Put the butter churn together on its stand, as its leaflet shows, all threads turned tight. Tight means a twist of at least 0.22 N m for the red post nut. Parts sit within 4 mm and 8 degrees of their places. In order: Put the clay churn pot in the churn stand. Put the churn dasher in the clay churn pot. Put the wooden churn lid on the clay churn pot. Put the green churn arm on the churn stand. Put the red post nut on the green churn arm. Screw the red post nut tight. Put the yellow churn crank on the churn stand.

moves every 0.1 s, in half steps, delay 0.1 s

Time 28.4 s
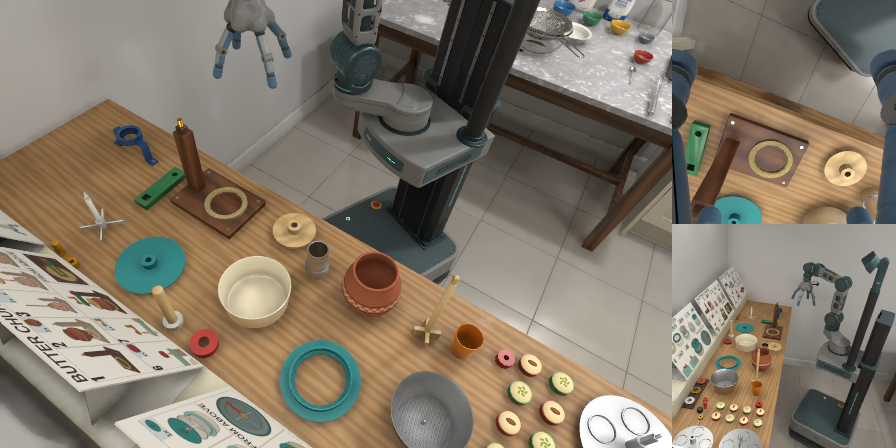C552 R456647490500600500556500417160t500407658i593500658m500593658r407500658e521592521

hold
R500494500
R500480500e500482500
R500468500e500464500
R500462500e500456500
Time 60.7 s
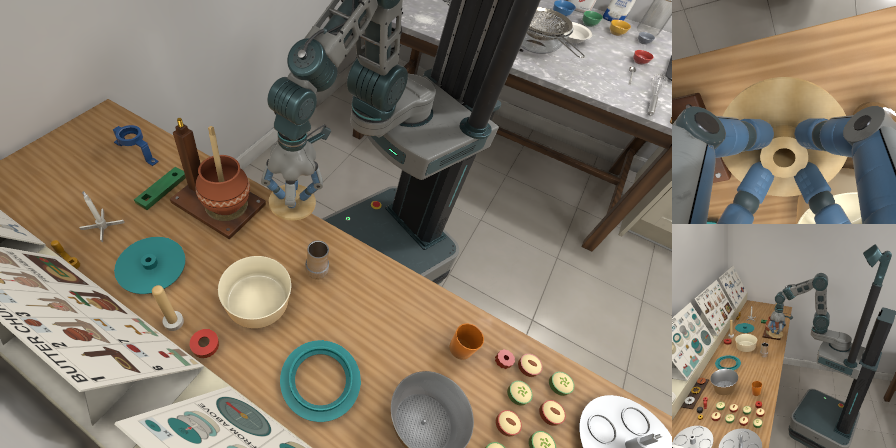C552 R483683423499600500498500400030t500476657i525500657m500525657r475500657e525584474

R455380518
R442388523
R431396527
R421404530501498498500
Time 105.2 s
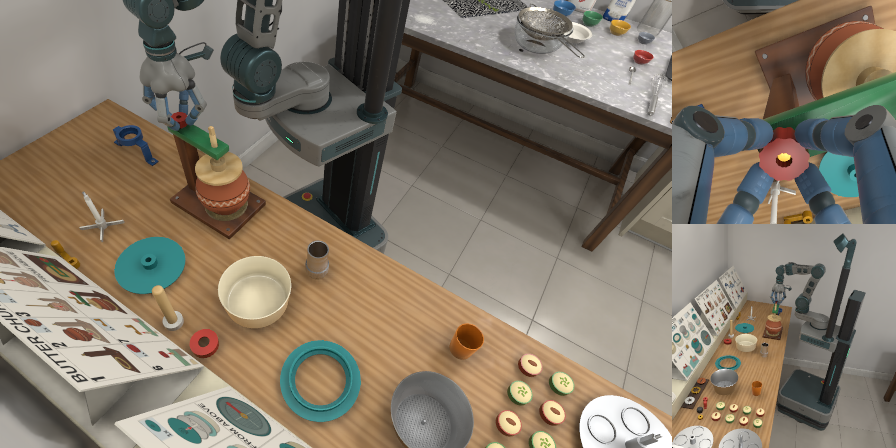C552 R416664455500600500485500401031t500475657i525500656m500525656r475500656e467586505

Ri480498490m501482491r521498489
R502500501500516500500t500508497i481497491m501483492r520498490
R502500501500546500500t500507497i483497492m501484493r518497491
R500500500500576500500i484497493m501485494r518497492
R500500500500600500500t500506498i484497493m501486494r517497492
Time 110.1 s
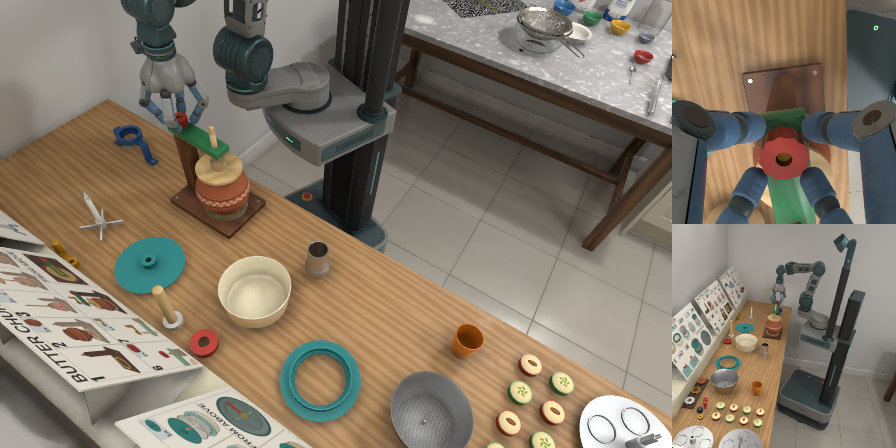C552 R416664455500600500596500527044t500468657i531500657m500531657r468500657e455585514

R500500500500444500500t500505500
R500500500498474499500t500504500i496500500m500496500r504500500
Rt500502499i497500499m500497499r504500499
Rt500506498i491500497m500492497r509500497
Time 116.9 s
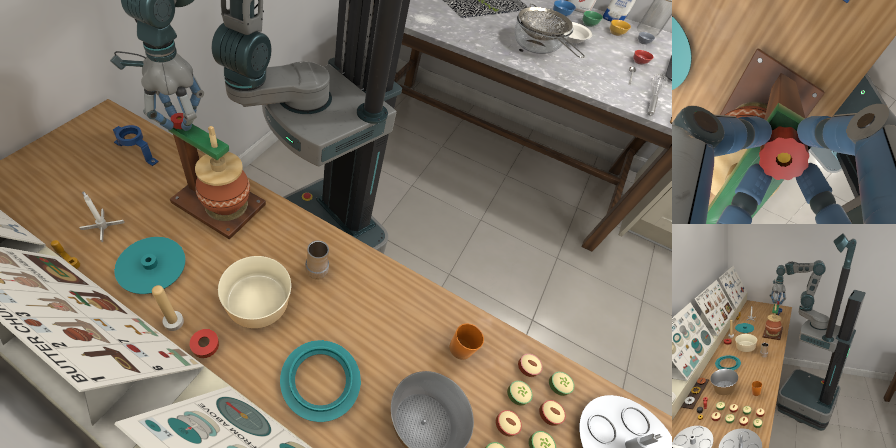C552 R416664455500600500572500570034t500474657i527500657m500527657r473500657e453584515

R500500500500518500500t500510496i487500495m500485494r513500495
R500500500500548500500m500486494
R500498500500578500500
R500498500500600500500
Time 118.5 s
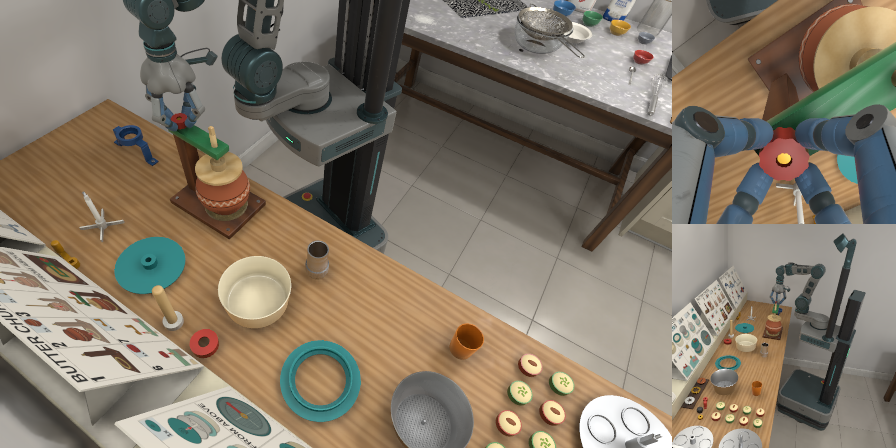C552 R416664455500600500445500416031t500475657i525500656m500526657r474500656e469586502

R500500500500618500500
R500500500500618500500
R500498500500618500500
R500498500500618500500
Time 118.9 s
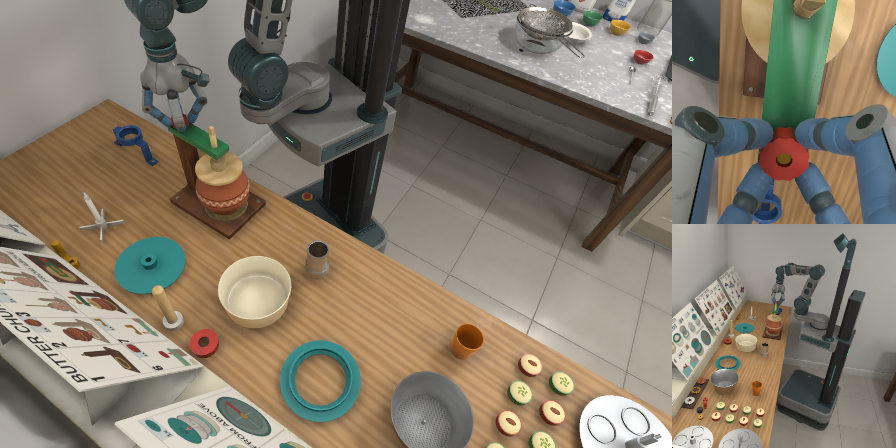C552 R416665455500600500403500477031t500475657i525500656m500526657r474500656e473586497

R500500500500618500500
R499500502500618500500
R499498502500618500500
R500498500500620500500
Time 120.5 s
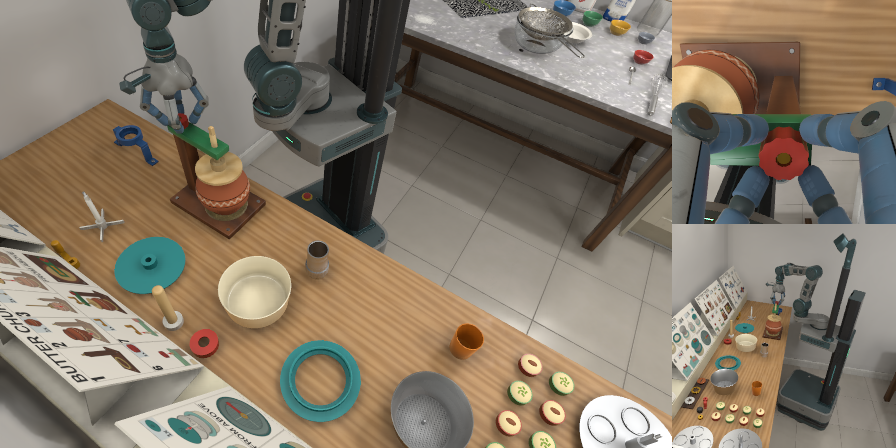C552 R416665455500600500460500592041t500470657i530500657m500530657r469500656e479585488

R500500500500382500500t500498500i502500501r499500501
R500500500500380500500
R500500500500380500500m500501500r499500500
R500500500501380498500r499500500
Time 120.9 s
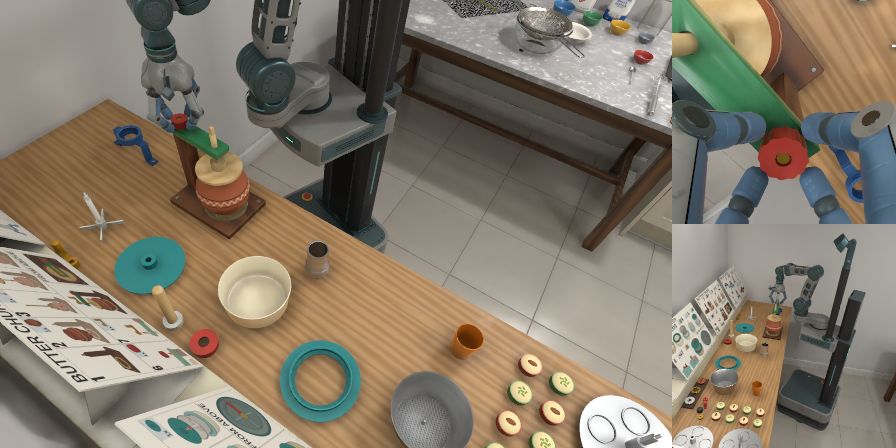C552 R416665455499600500404499527045t500468657i532500657m500532657r468500657e476585493

R500500500501382498500
R499500502501382498500
R501500503500382500500
R500500500498380499500
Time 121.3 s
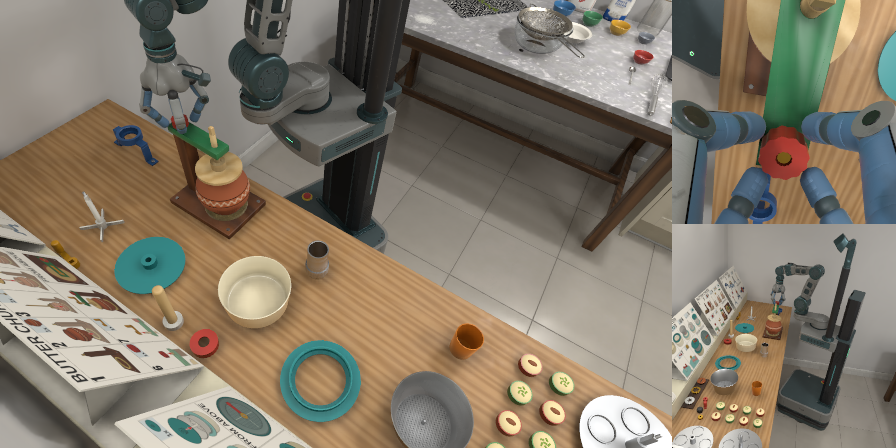C552 R416665455500600500418500443045t500468657i532500658m500532657r468500657e472586499

R500500500500380500500
R500500500500382500500
R500500500500382500500
R500500500501382498500
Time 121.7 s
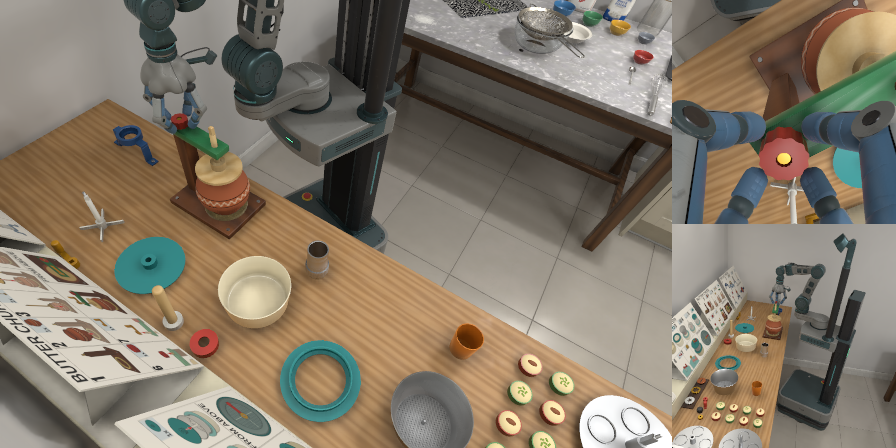C552 R416665455500600500481500402045t500468657i532500658m500532657r468500657e468586503

R500500500500382500500
R500500500500380500500
R500498500500380500500
R498500499500382500500
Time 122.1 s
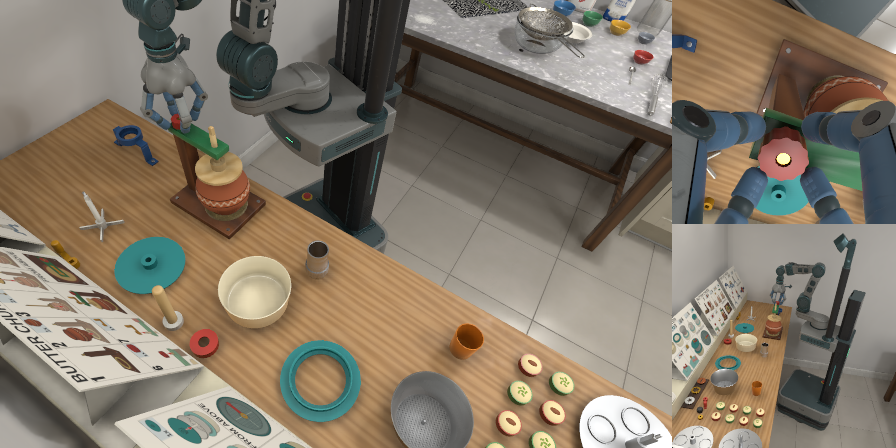C552 R416665455500600500572500430045t500468657i532500658m500532657r468500657e461585510

R500500500500382500500
R499500502500382500500
R500500500500382500500
R500500500500380500500
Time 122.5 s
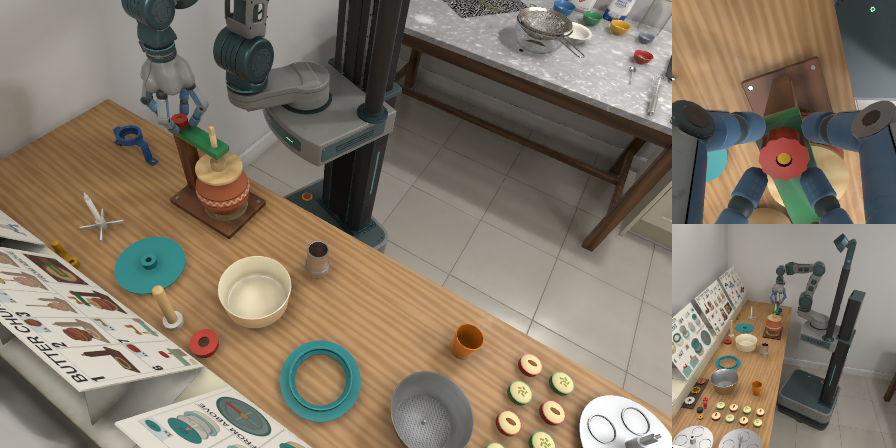C552 R416665455500600500599500510045t500468657i532500658m500532657r468500657e455585513

R500500500500392500500t500505500i495500500m500496500r504500500
R500498500498414499500
R500500500498444499500t500505500i495500500m500496500r504500500
R500500500500474500500t500504500i496500500m500496500r504500500
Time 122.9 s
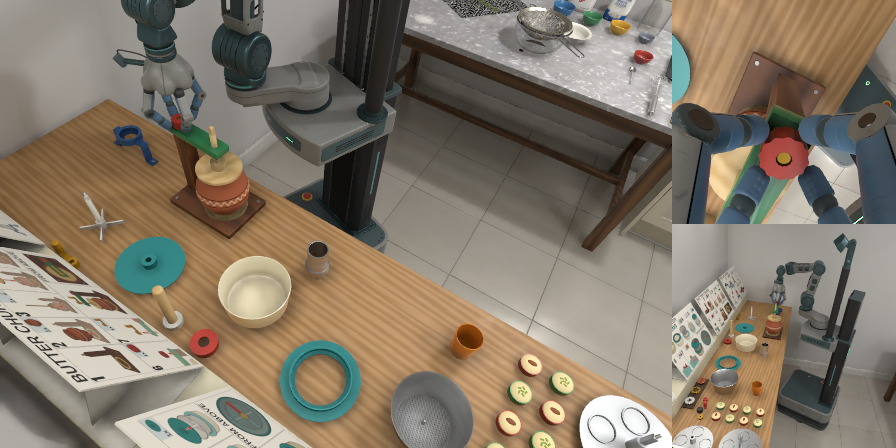C552 R416665455500600500573500568037t500472657i528500658m500529657r471500657e452584515

Rt500502499i496500499m500497499r503500499
Rt500505498i491500496m500492497r508500497
Rt500506497i489500495m500490496r510500496
R500500500500518500500t500507497i489500495m500490496r510500496
R500498500500546500500t500506498i490500496m500491497r509500497e514502494
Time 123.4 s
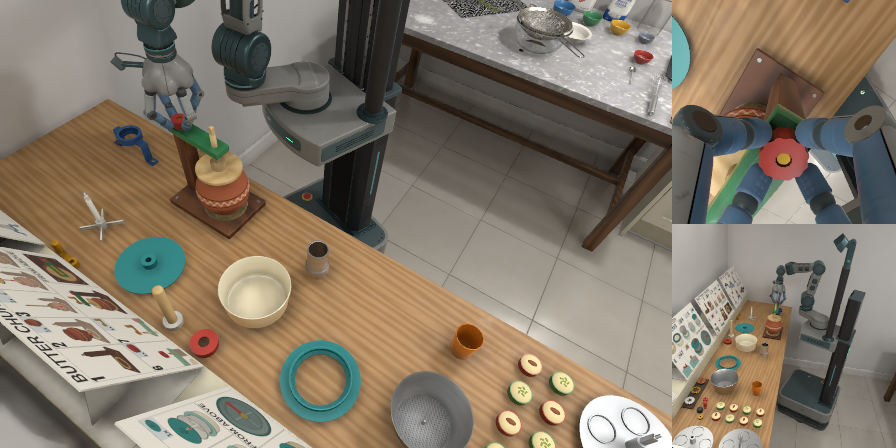C552 R416665455500600500572500569032t500474657i525500657m500526657r474500657e452584515

R500498500500578500500
R500500500500602500500t500506498i489500496m500491496r510500496
R500500500500614500500t500507497i488500495m500489495r511500495
R500500500500618500500t500508497i486500495m500488495r513500495
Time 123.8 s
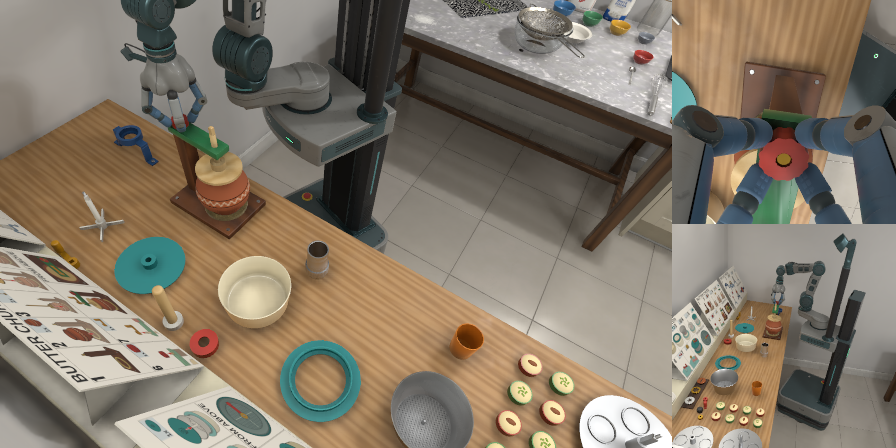C552 R416665455500600500597500526032t500475657i525500657m500526657r474500657e455585514

R500498500500618500500t500509496i486500493m500487494r513500494
R500498500500618500500i486500494
R500500500502618501500
R500498500502618501500
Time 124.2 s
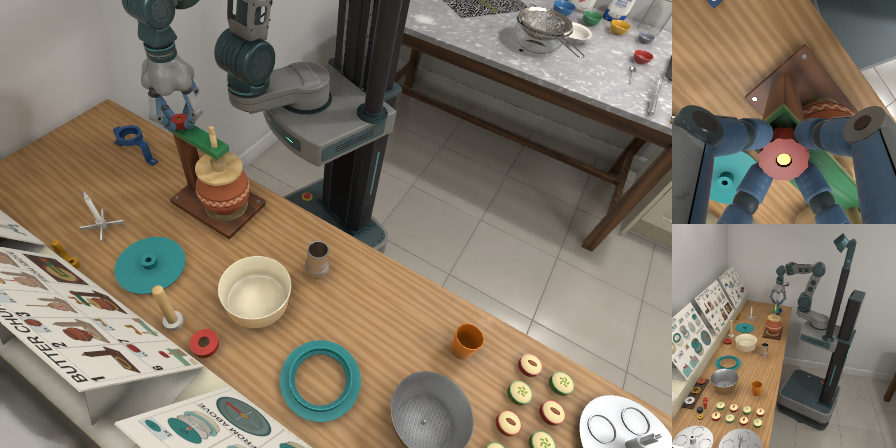C552 R416665455500600500575500434031t500475656i525500657m500526656r474500657e461585510

R500498500500620500500e529502472
R500498500500620500500
R500498500500618500500
R498498499500618500500
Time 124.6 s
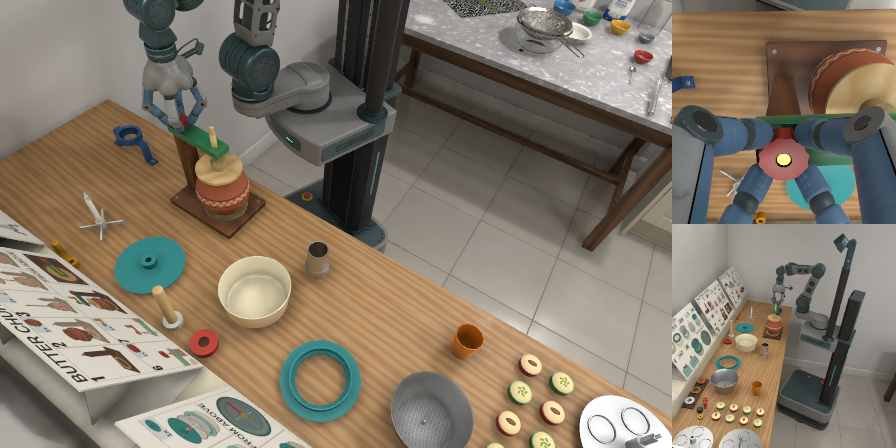C552 R416665455500600500497500400031t500475656i525500657m500526656r474500656e467586504

R498498499500618500500
R500498500500618500500
R500498500500618500500
R499498502500618500500
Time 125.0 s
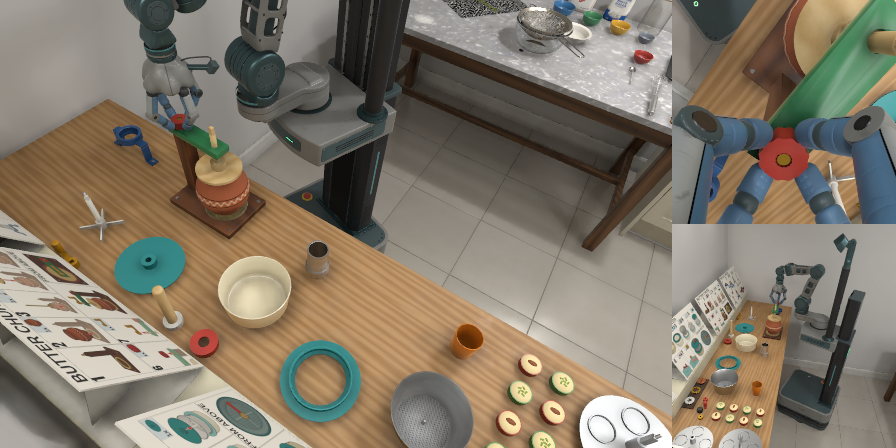C552 R416665455500600500421500438031t500475656i525500657m500526656r474500656e472586498

R499498502500618500500
R499498502500618500500
R500498500500618500500
R500498500500618500500
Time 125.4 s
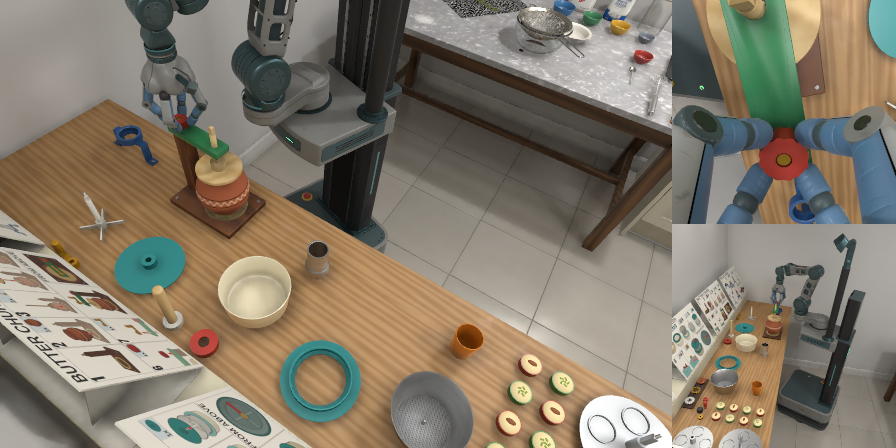C552 R416665455500600500402500520031t500475656i525500657m500525656r474500656e476585492

R500498500500618500500
R500498500500618500500
R500498500500618500500
R500498500500618500500
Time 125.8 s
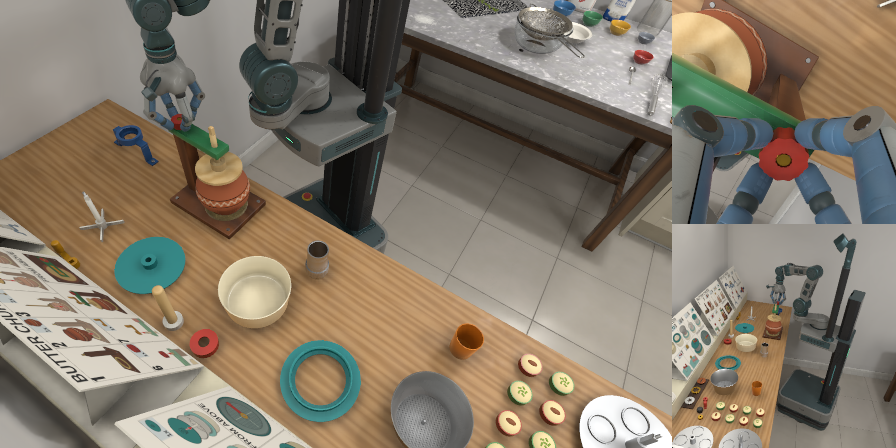C552 R416665455500600500453500588031t500475656i525500657m500526656r474500656e479585487

R500498500500610500500
R500498500502592501500
R500498500502560501500t500504498i493500497m500494497r507500497
Rt500499500i501500500m500499500r501500500
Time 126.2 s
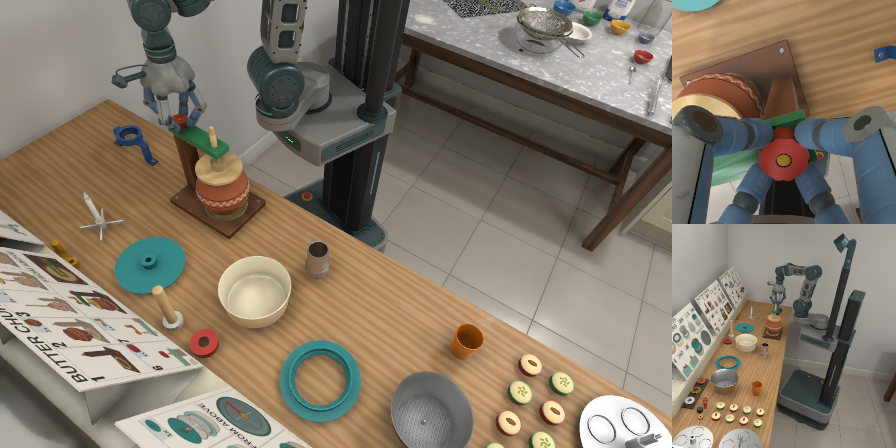C552 R416665455500600500524500597031t500475656i525500657m500526656r474500656e480584484

R500498500500486500500t500498500i502500500m500502500r498500500
R500498500500456500500t500496500i504500500m500504500r496500500
R500500500500428500500
R502500501498402499500
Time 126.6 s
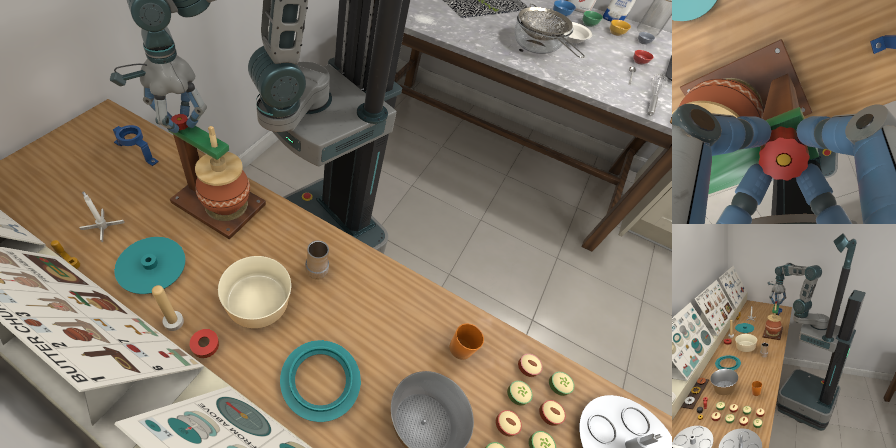C552 R416665455500600500509500600038t500472657i528500657m500529657r471500657e480584485

R499500502498388499500t500498500i503500500
R499500502500384500500i503500500m500502500r498500500
R500500500500384500500t500498501m500502501r498500501
R500500500500384500500
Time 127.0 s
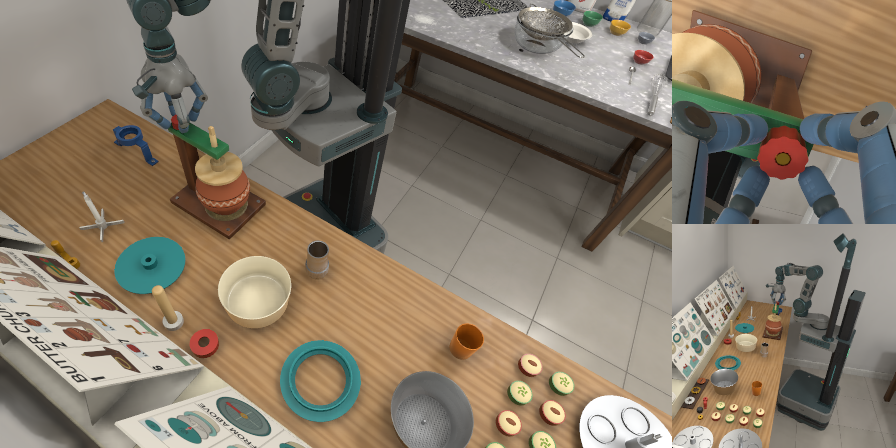C552 R416665455500600500433500574042t500469657i531500657m500531657r469500657e478585490

R499500502500384500500
R500500500500384500500t500499500
R500500500501382498500
R500500500500382500500
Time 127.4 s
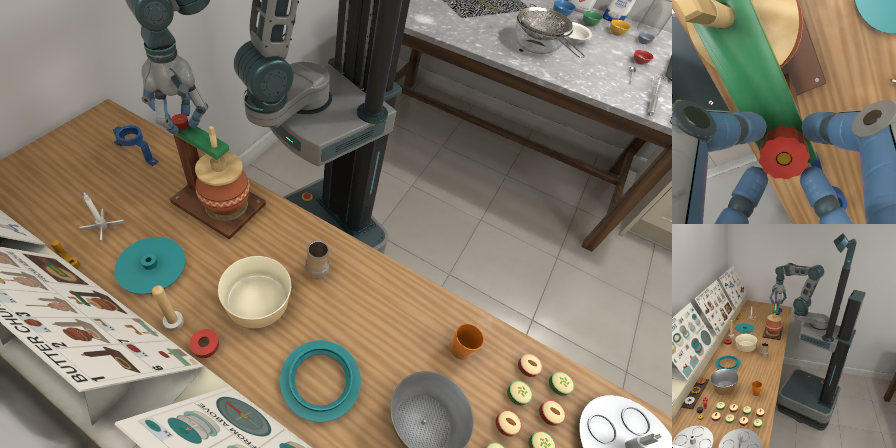C552 R416665455500600500400500498045t500468657i532500657m500532657r468500658e474585495

R500500500500384500500
R500500500500384500500
R500500500501384498500
R499500502500384500500
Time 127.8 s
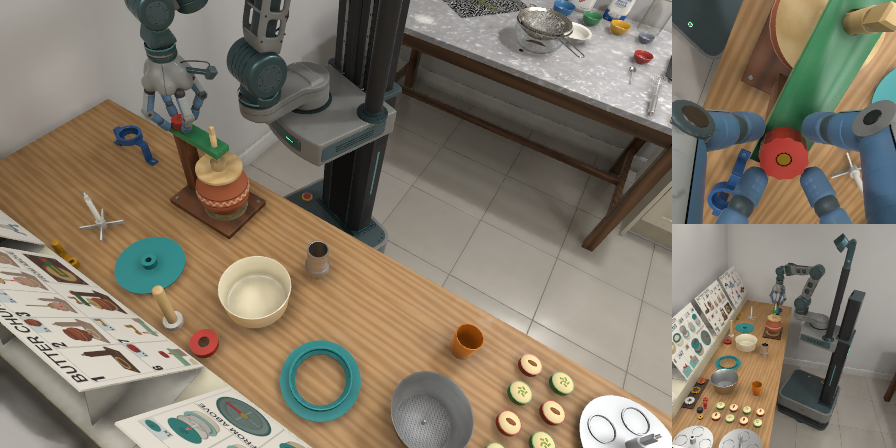C552 R416665455500600500437500422046t500467657i532500657m500532657r468500658e470586501

R499500502500384500500
R500500500500384500500
R500500500500384500500
R500500500500384500500
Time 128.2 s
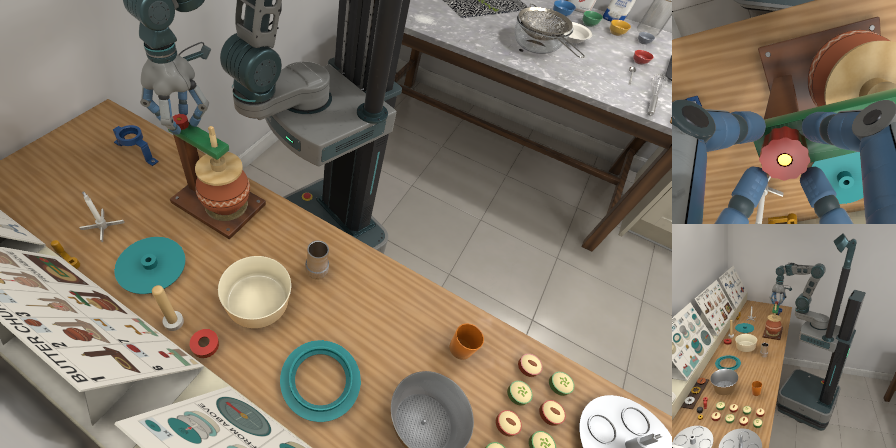C552 R416665455500600500518500402046t500467657i532500657m500532657r468500658e465586507

R500500500500384500500
R500500500500384500500
R500500500500384500500
R500500500500382500500
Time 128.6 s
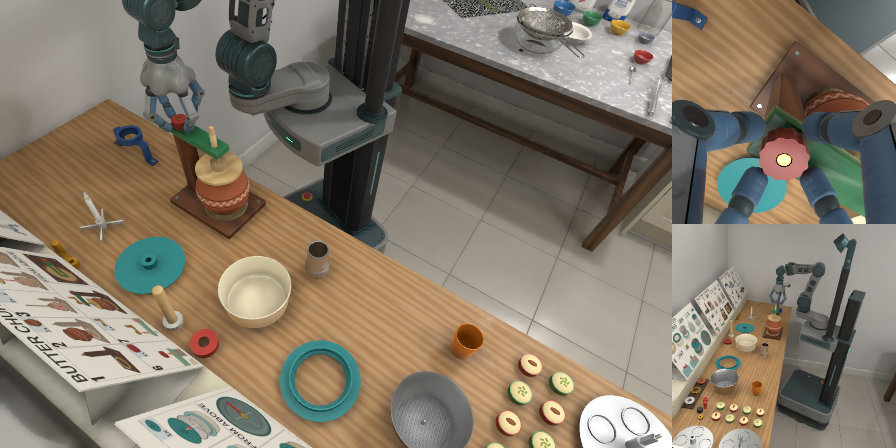C552 R416665455500600500586500450046t500467657i532500657m500532657r468500658e459585511

R500500500500382500500
R500498500500384500500
R500498500500396500500t500505500i496500500m500495500r505500500
R500500500498414499500
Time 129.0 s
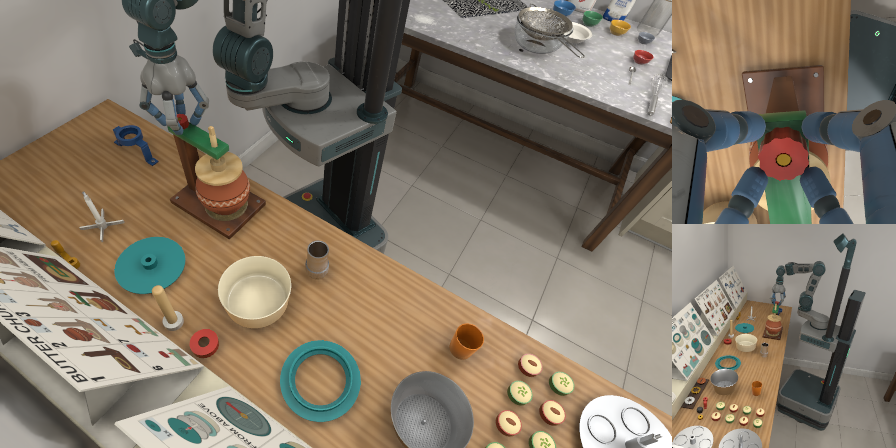C552 R416665455500600500595500532045t500467657i532500657m500532657r468500658e454584514

R500500500498444499500i496500500m500495500r505500500
R500500500500476500500t500504500i496500500m500496500r504500500
R500500500500494500500t500503499i496500499m500496498r505500498
Rt500506498i491500497m500491496r510500496
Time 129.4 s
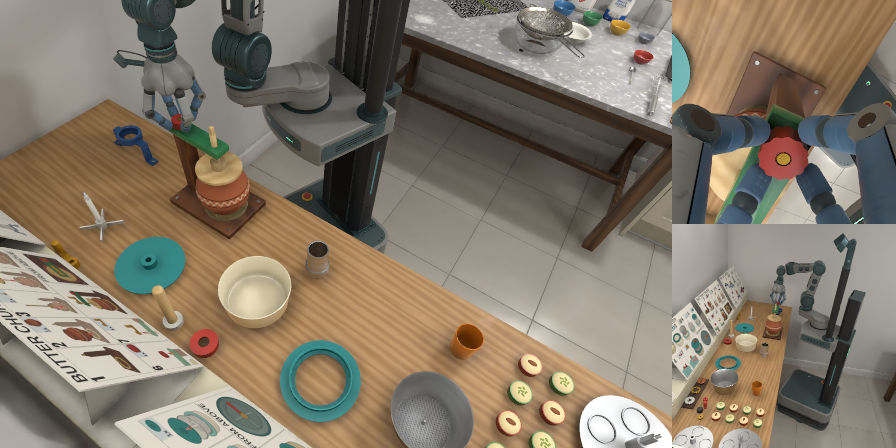C552 R416665455500600500578500562035t500473657i527500657m500527658r473500658e453584515

Rt500506497i490500496m500489495r511500495
R500500500500518500500t500510496i486500493m500485493r515500493
R500500500500546500500t500513494i480500490m500479490r521500490
R500498500500578500500t500514493i479500489m500478489r523500488
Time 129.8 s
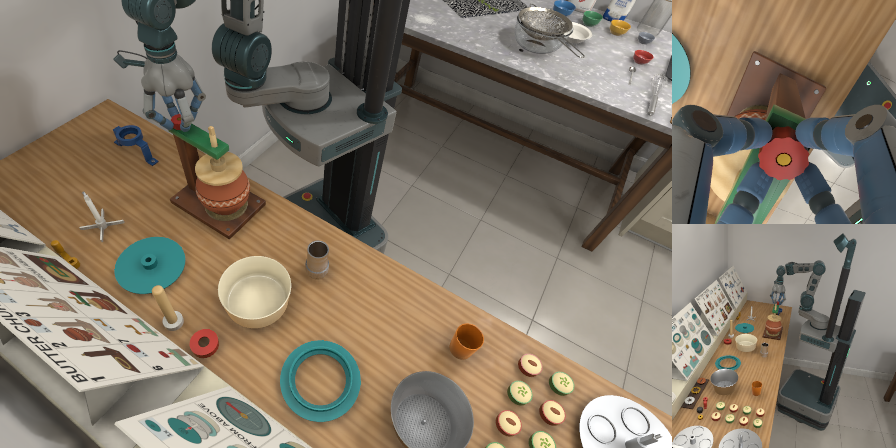C552 R416665455500600500583500555032t500474657i525500656m500525656r475500657e454584515

R500498500500604500500t500516492i476500488m500475487r525500487e523504485
R500498500500616500500t500518491i473500485m500472484r529500484
R500498500500620500500t500520490i469500482m500468481r533500481
R500498500500620500500t500521489i468500481m500467480r533500480
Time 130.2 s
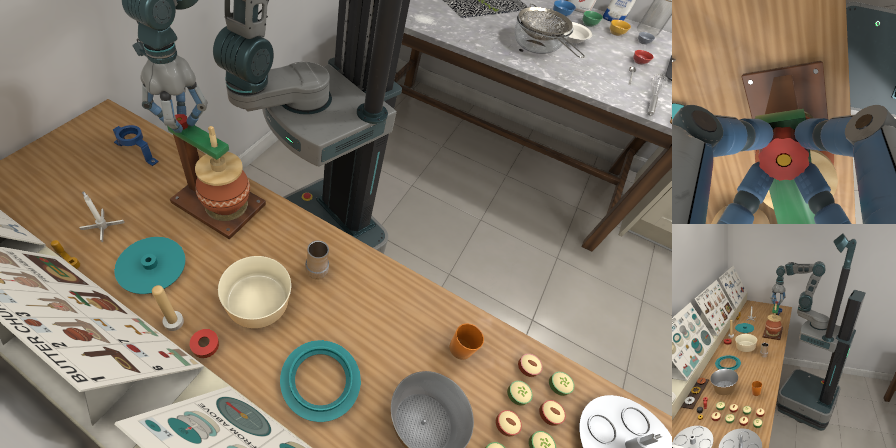C552 R416665455500600500598500482030t500475656i525500656m500525656r475500657e458585512

R500498500502620501500
R500498500503620499500
R500498500500620500500
R500498500500620500500
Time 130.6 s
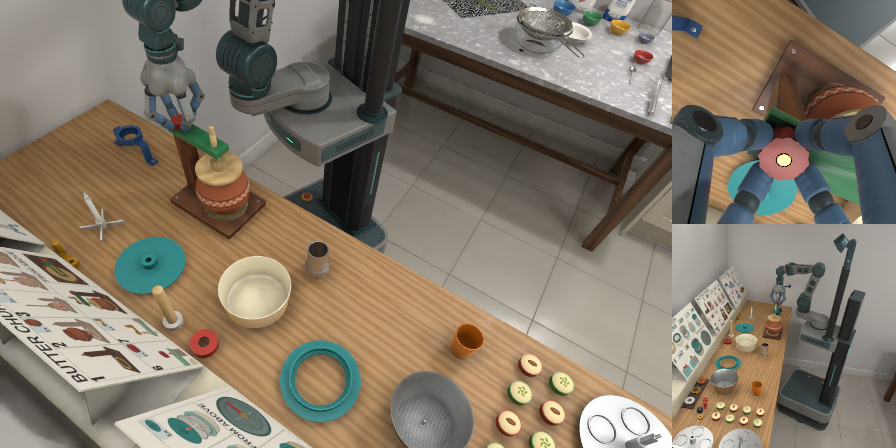C552 R416665455500600500558500418030t500475656i525500656m500524656r476500657e462585509

R500498500500622500500
R500498500500622500500
R500498500500620500500
R500498500500620500500
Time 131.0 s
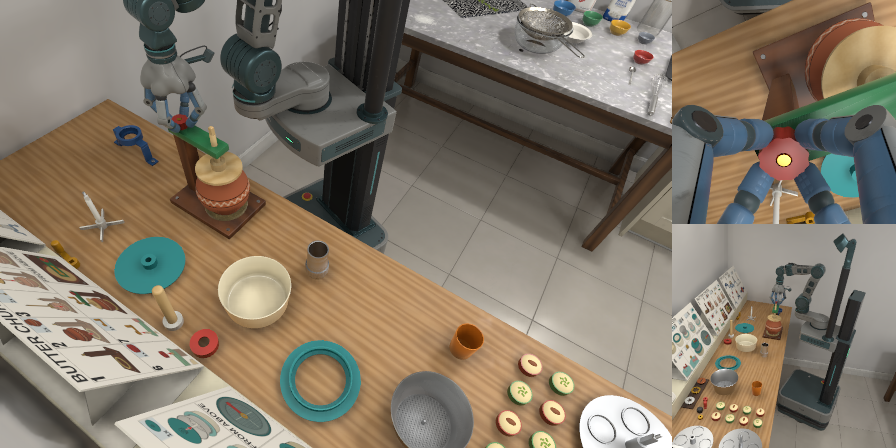C552 R416665455500600500462500408030t500475656i525500656m500524656r476500657e469586502

R500498500500620500500
R500498500500620500500
R500498500500620500500
R500498500500610500500
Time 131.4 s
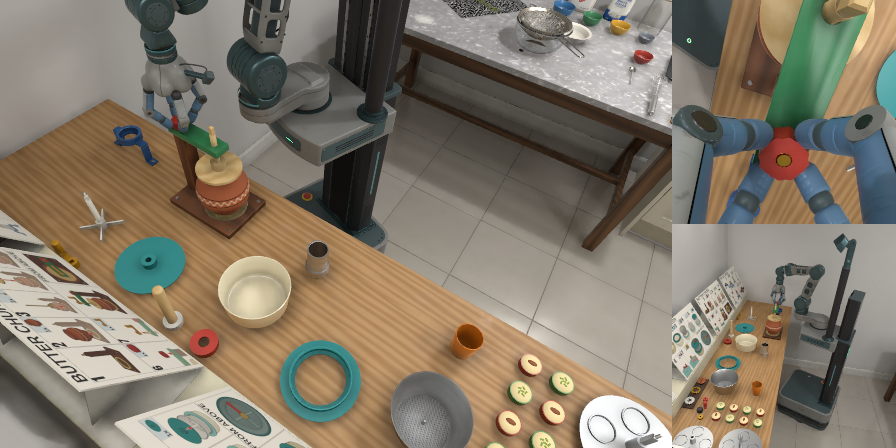C552 R416665455500600500404500471030t500475656i525500656m500524656r476500657e474586496

R500498500500592500500
R500498500500572500500
R500498500500552500500
R500498500500542500500
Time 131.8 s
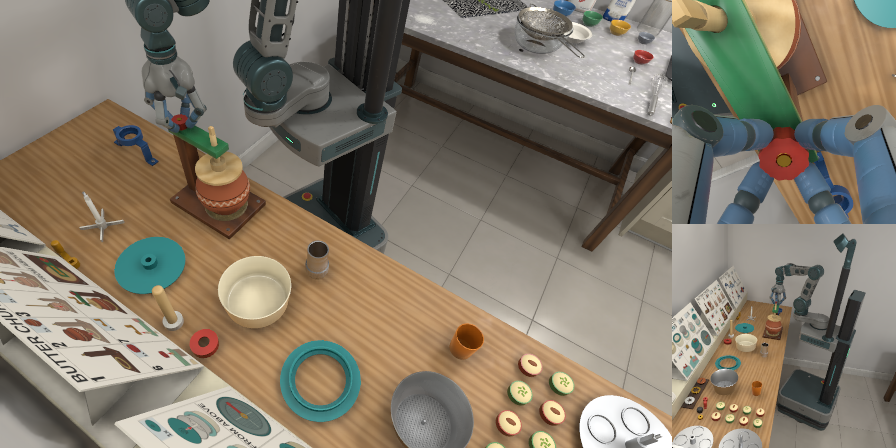C552 R416665455500600500406500533030t500475656i525500656m500524656r476500657e476585492

R500498500500538500500
R500498500500536500500
R500498500500536500500
R500498500500538500500
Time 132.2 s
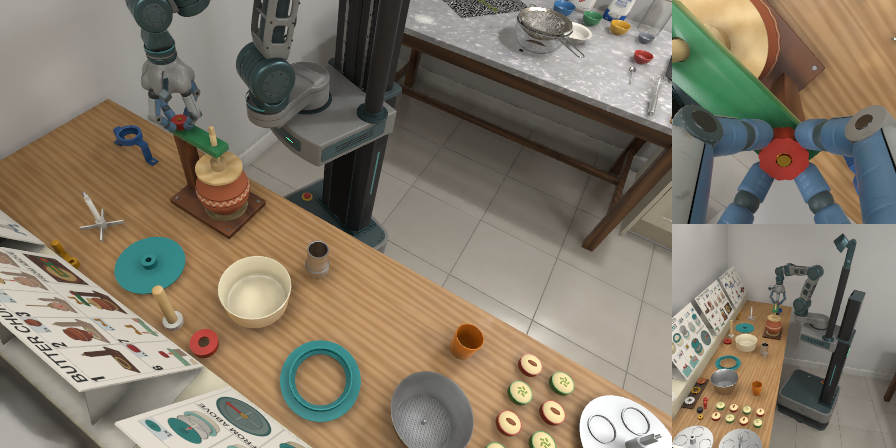C552 R416666455500600501419500558030t500475656i525500656m500524656r476500657e477585491

R500498500500538500500
R500498500499536502500
R500498500499536502500
R500498500500538500500
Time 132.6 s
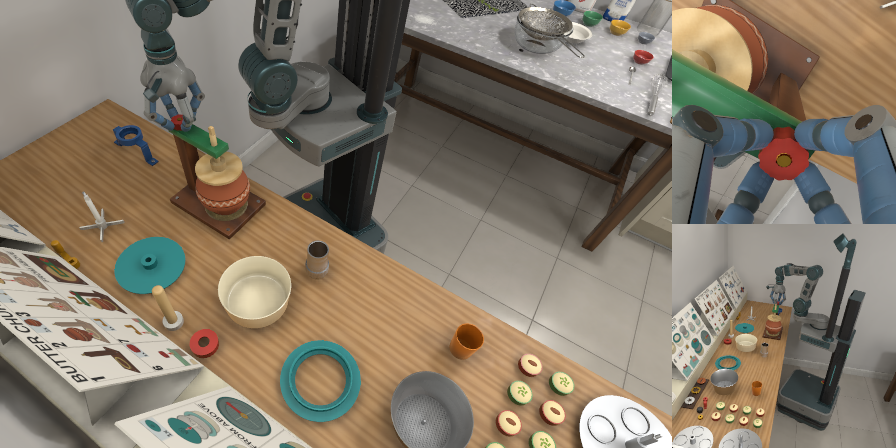C552 R416666455500600500438500578030t500475656i525500656m500524656r476500657e478585489

R500498500500538500500
R500498500500538500500
R500498500500538500500
R500498500500538500500
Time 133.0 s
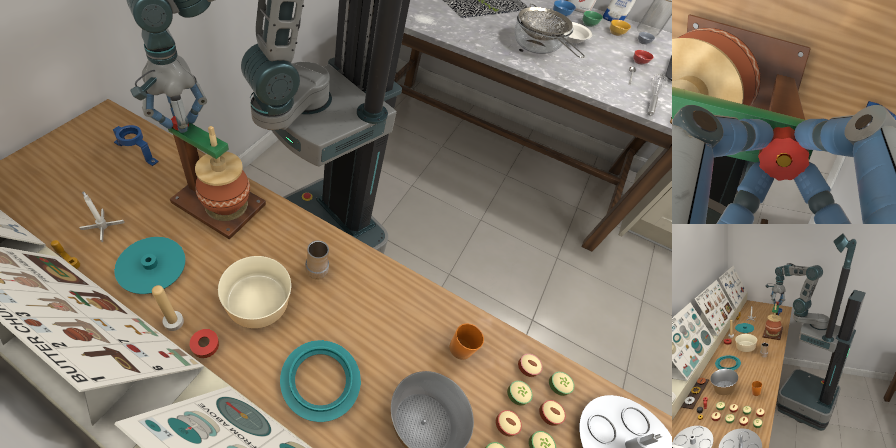C552 R416666455500600500462500593030t500475656i525500656m500524656r476500657e478585487

R500498500500538500500
R500498500500532500500
R500498500500522500500
R500498500499516502500
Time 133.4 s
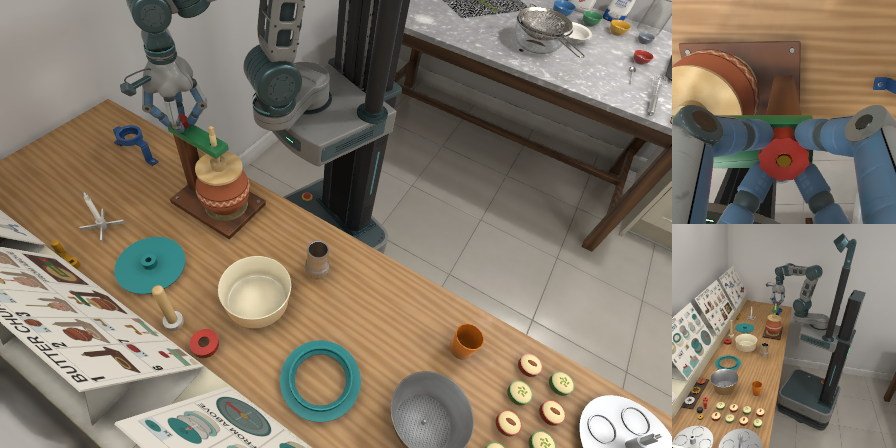C552 R416666455500600501485500599030t500475656i525500656m500524656r476500657e479584486

R500500500500498500500 B500500500
hold
hold
hold
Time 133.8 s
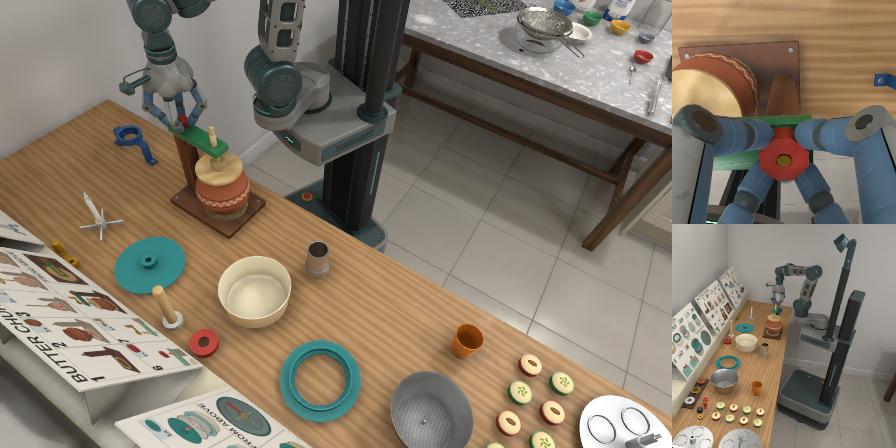C552 R416666455500600501485499599030t500475656i525500656m500524656r476500657e479584486

R500500500500500500500
Rt500514493i477500488m500477488r524500487
Rt500504498i493500497m500493497r507500497
Rt500499500i501500500m500501500r499500500
Rt500497500i503500500m500503500r497500500
Rt500496500i504500500m500504500r496500500
hold
Rm500503500r497500500
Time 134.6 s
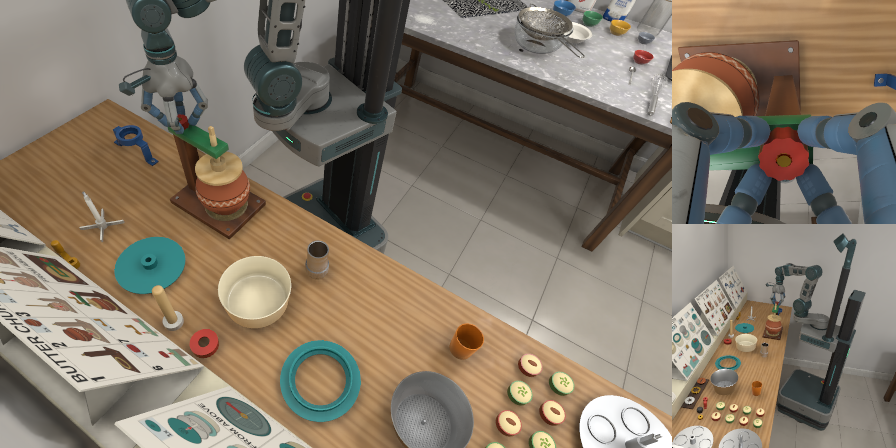C552 R416666455500600501485499599039t500470656i529500656m500529657r471500657e479584486

Rt500498500i502500500m500503500r497500500
R500496500t500496501i504500501m500504501r496500501
R500482500i504500501m500504501r496500501
R498466499t500505501i495500501m500494501r506500501
R491448491499496502500t500511500i489500500m500489500r512500500
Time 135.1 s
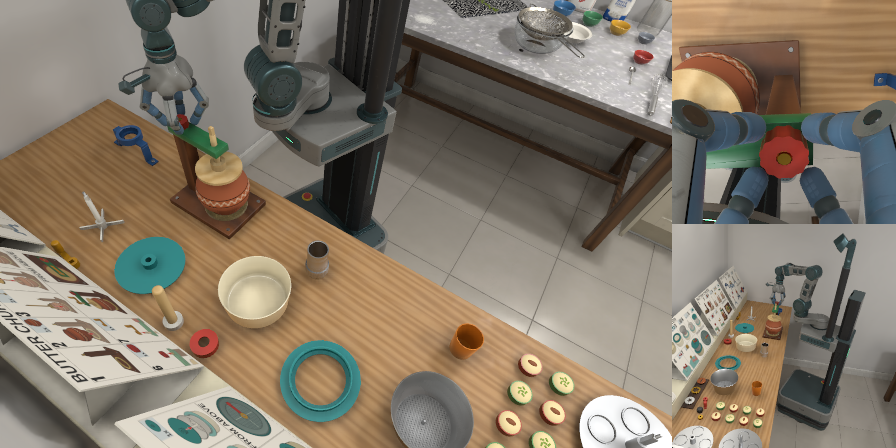C552 R416663455500600501485499599047t500467657i533500657m500533657r467500658e479585487

R478442476499488502500t500511500i488500500m500488500
R456462450500472500500t500503499i494500498m500494498r507500497
R434492426501456498500t500511495i482500492m500482492r518500491
R420516412501440498500t500504498i493500497m500493497r508500497
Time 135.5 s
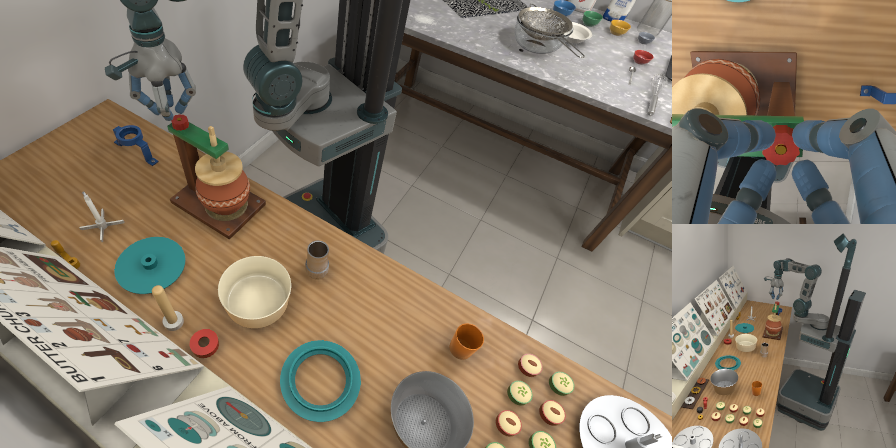C552 R410654447499600500471500596025t500477657i521500656m500521657r479500656e469583482

R417530411498430499500t500511495i484500492m500484492r516500492
R420538412497424501500t500514492i480500487m500479487r520500487
R423542416497424501500t500498502i502500502m500502502r497500502
R425542417494424504500i504500503m500502502r496500503
